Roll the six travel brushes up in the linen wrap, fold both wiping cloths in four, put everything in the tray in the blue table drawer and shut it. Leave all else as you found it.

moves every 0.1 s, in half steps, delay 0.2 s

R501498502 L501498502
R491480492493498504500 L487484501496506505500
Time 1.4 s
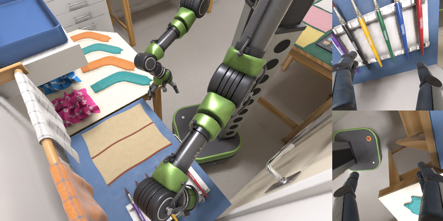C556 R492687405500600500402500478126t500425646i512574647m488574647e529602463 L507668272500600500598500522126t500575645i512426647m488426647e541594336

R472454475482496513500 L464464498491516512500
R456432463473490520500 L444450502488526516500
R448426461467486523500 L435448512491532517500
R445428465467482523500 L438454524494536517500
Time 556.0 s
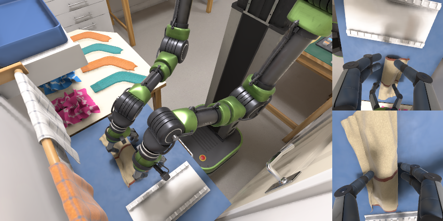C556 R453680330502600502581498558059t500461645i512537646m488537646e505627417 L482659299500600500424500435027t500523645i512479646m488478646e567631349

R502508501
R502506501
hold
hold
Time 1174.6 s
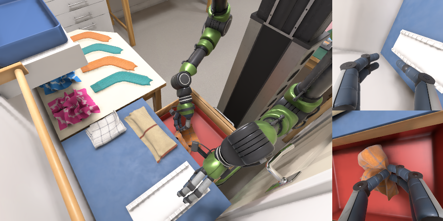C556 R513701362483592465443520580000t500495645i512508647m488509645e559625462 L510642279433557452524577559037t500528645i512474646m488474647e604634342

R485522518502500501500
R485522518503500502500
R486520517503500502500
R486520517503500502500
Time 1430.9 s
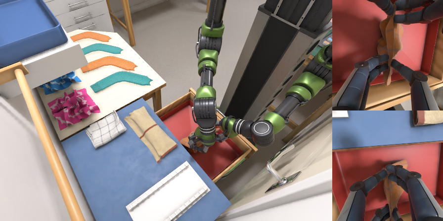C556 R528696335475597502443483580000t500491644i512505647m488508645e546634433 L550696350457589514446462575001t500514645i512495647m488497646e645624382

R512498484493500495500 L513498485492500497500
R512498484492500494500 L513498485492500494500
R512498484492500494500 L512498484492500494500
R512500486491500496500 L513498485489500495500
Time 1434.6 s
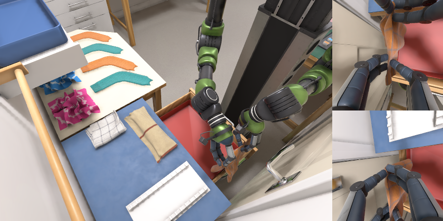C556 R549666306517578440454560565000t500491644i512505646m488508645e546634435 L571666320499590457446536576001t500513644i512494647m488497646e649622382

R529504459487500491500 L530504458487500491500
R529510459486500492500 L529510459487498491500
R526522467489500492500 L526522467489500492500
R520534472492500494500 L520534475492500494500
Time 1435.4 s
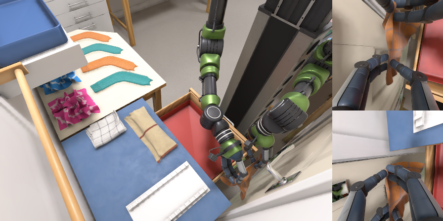C556 R558672293524568431459571557000t500491644i512505646m488508645e546633426 L580672308508584447450549571000t500513644i512494647m488496646e644622387

R500538500 L503538500
R501526498 L503526500
R502514501 L502514501
R502506501
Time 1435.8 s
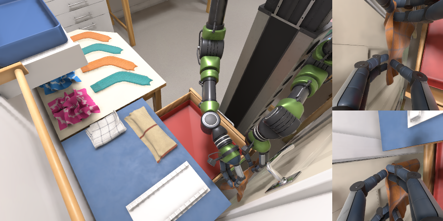C556 R558681292524568431460572557000t500491644i512505646m488508645e546632424 L581680307509584446450550571000t500513644i512494647m488496646e644622388

hold
hold
hold
hold
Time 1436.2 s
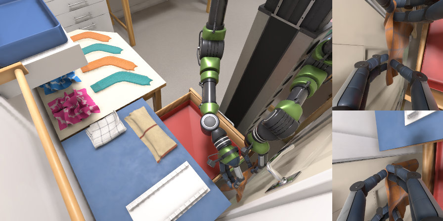C556 R559683292524568431459572557000t500491644i512505646m488508645e546632423 L581682307508584446450550571000t500513644i512494647m488496646e643622388

hold
hold
hold
hold
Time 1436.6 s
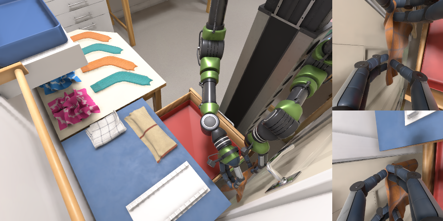C556 R559683292524568431459572557000t500491644i512505646m488508645e546632423 L581682307508584446450550571000t500513644i512494647m488496646e643622388

hold
hold
hold
hold
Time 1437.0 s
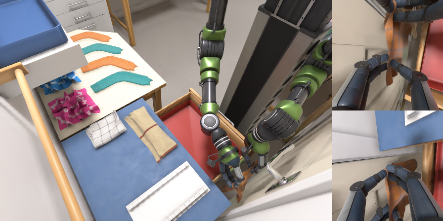C556 R559683292524568431459572557000t500491644i512505646m488508645e546632423 L581682307508584446450550571000t500513644i512494647m488496646e643622388

hold
hold
hold
hold
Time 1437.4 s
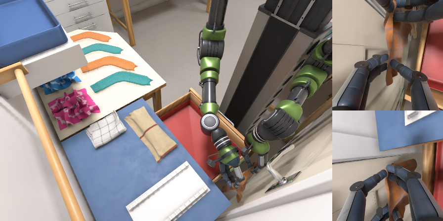C556 R559683292524568431459572557000t500491644i512505646m488508645e546632423 L581682307508584446450550571000t500513644i512494647m488496646e643622388

hold
hold
hold
hold
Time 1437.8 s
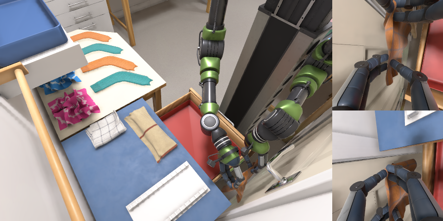C556 R559683292524568431459572557000t500491644i512505646m488508645e546632423 L581682307508584446450550571000t500513644i512494647m488496646e643622388

hold
R497500505 L498500506
R494500508 L496500509
R491504516 L491502516502500501500
R488504521500502503500 L488504521
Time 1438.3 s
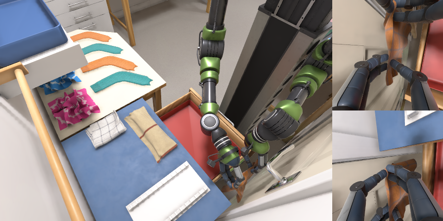C556 R558683292524568431459572557000t500491644i512505646m488508645e546632423 L581682307508584446450550571000t500513644i512494647m488496646e644622388

R485506524502502504500 L484506526502500504500
R484506526 L483508527502502504500
R483508527503500502500 L483508527
R480508528 L483508527503500502500
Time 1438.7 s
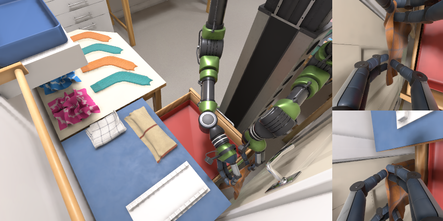C556 R556684295523569431459571557000t500491644i512505646m488508645e546632426 L578683310508585447449549571000t500513644i512494647m488496646e646622385

R482508526502502504500 L483508527503500502500
R483510527 L483510527502500504500
R484510526502502504500 L483510527502502504500
R484512526 L485512528502502504500
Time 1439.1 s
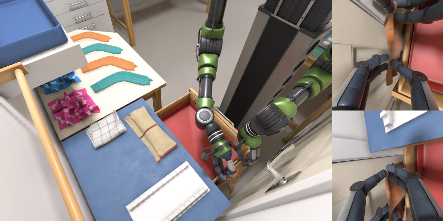C556 R553685300521570432458569559000t500491644i512505646m488508645e546633430 L575685315506585448449547572000t500513644i512494647m488496646e650622382

R483514524502500504500 L484514526504502505500
R484516523502502504500 L485516524
R484516523504502505500 L485516524504502505500
R485518524 L485518524
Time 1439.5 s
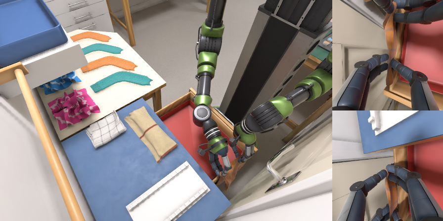C556 R549688305519572433457567560000t500491644i512505646m488508645e546634434 L572688320503586450448544573001t500513644i512494647m488496646e653621377

R485518524504502505500 L485518524504500505500
R487518522 L485520524504500505500
R485520521504502505500 L487520522503502507500
R485520521504502505500 L487518522503502507500
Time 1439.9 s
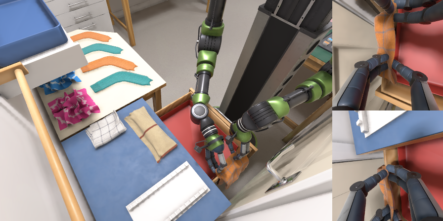C556 R547691309517573434456565562000t500491644i512505647m488507645e546634436 L569691323501587451447542574001t500513645i512495647m488496646e655622374

R485520521504502505500 L487518522504502505500
R487520522504500505500 L487520522504500505500
R487520522505500506500 L487520522504500505500
R486520520507500505500 L488520521505502506500
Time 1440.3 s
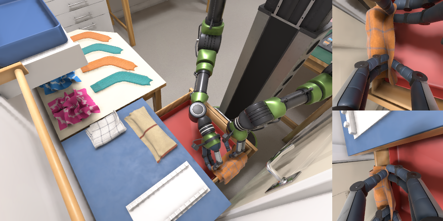C556 R544695313514576436455562564000t500491644i512505647m488507645e547634439 L566695328497588453446538575000t500513644i512495647m488496646e656622370

R486520520508502506500 L488520521505502506500
R486520520507502507500 L487520522504502508500
R487520522507502507500 L487520522505500506500
R487520522505500506500 L486520520505500506500
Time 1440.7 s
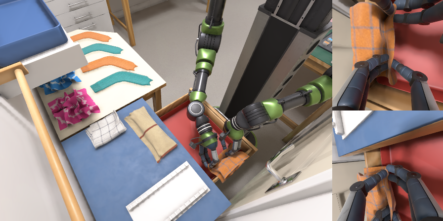C556 R541698316511578439453559566000t500491644i512505647m488507645e547634440 L564698331494589455446535576000t500513644i512495647m488496646e656622368

R486520520507500505500 L488520521505502506500
R486520520508500506500 L487520522506502509500
R486520520510502507500 L487520522506502509500
R487518522510500507500 L487518522507500507500
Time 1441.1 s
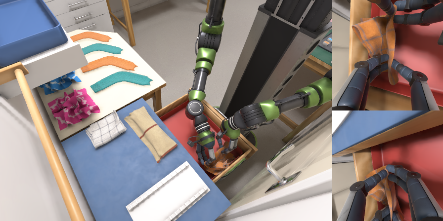C556 R539703320508581442451553569000t500491644i512505647m488507645e547634442 L561703335490590458445530578000t500513644i512495647m488496646e656623365

R486518520510500507500 L488518521507500507500
R487516518508500506500 L489516519507500507500
R490514515507500505500 L491514516
R495510511505500503500 L494510513505502503500
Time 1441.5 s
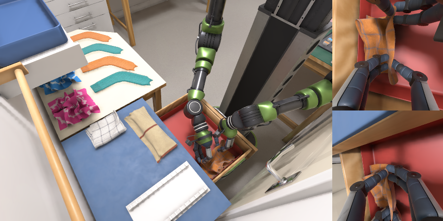C556 R536706324504585447449547572000t500491644i512505647m488507645e547634443 L558706339486591462443524579000t500513645i512495647m488496646e656623363

R497506508
hold
hold
hold
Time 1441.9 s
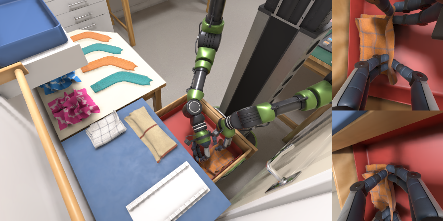C556 R535708326502586450448544573000t500491644i512505647m488507645e548634443 L557708340484592464443521580000t500513645i512495647m488496646e655623363

R499500502502500501500 L499500502
R498502503503500502500 L497502505500500503500
R495504507504500505500 L494504508504500505500
R493506510507500505500 L495506511507500505500
